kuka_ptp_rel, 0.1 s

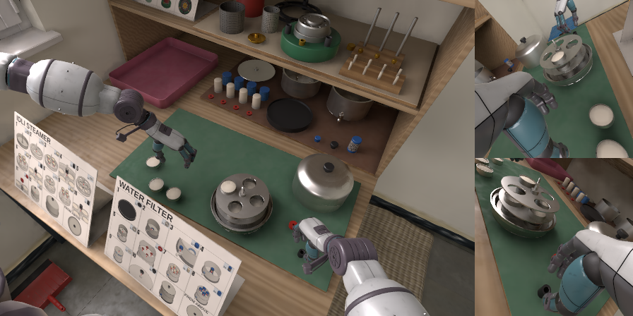R joints 78 71 -79 111 77 -37 -8, 620 -299 73, 0 1 -100, 69 72 0, 38, tips 21 29 153, 34 87 154, 9 87 155. L joints 115 65 -118 114 92 -30 -19, 612 229 119, 1 1 -100, -47 88 0, 70, tips 21 -13 154, 34 -103 154, 9 -103 154. Torso joints 483. Base. Camera 201 -303 926, 53 34 -77, 58 -82 3

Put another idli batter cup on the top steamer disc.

R: GRIP(38.6)
L: PTP_REL {A1 -1.50, A2 1.45, A3 1.28, A4 -2.06, A5 5.73, A6 -2.28, A7 -9.69}
L: GRIP(69.8)
